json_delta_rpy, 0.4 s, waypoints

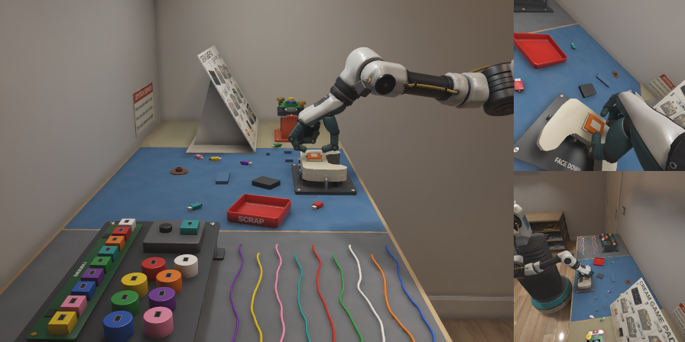R 477 -511 63, -1 -5 -100, 98 -20 0, 19, tips 17 23 107, 17 71 108, 6 44 73, -10 42 62, -21 39 58. Base. Camera 780 528 372, -15 -94 -31, -99 16 0

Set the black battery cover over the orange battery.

{"arm": {"position": {"x": -1.7, "y": 2.3, "z": 2.0}, "rotation": {"roll": -0.2, "pitch": -0.1, "yaw": 0.0}, "thumb": {"thumb_x": 0.0, "thumb_y": 0.4, "thumb_z": -0.2}, "index": {"index_x": -0.4, "index_y": 0.1, "index_z": 0.0}, "middle": {"middle_x": 0.0, "middle_y": -0.1, "middle_z": 0.8}, "ring": {"ring_x": 0.0, "ring_y": 0.0, "ring_z": 2.4}, "little": {"little_x": 0.4, "little_y": -0.4, "little_z": 0.8}}, "base": {"forward": 4.5, "left": -8.7, "turn_left": 0.0}}
